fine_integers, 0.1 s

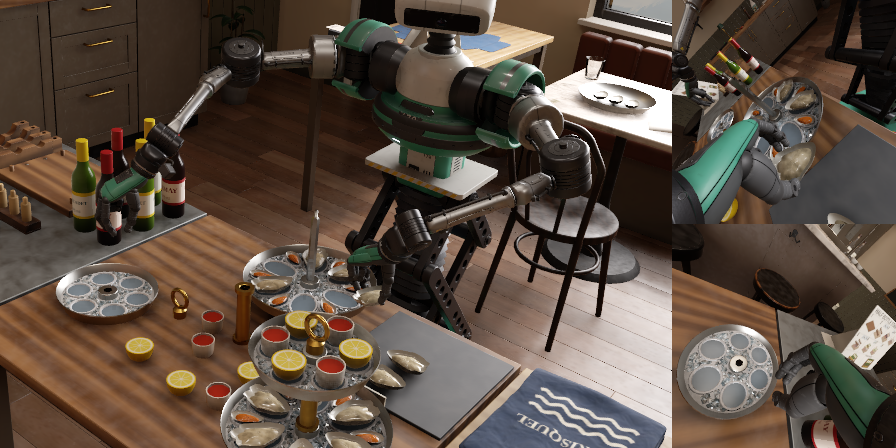R 659 -370 137, -1 0 -100, 87 -50 -1, 16, tips 15 31 124, 24 62 125, 7 62 125, -10 40 66, -21 39 60. L 461 170 133, -1 1 -100, 21 98 1, 49, tips 15 -15 124, 24 -79 125, 7 -78 125, -10 -41 60, -21 -40 54. Base. Camera 1738 945 1061, -73 -50 -46, -60 79 9
65870,-36991,13688,-27104,-15747,166,1605,1475,3138,12439,2361,6242,12525,684,6244,12540,-964,3983,6579,-2110,3894,5968,46129,16957,13253,-3243,-31109,-109,4879,1494,-1465,12398,2375,-7856,12534,676,-7831,12495,-970,-4112,6017,-2134,-4046,5437,0,0,0

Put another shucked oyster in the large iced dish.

65864,-36993,13738,-27103,-15745,154,1620,1512,3144,12442,2445,6250,12519,679,6213,12538,-970,4000,6554,-2129,3940,5931,48144,12730,13215,712,-31381,-110,3438,1513,-1964,12347,2385,-7587,12459,671,-7573,12444,-980,-4129,6007,-2100,-4045,5422,1,-11,-2
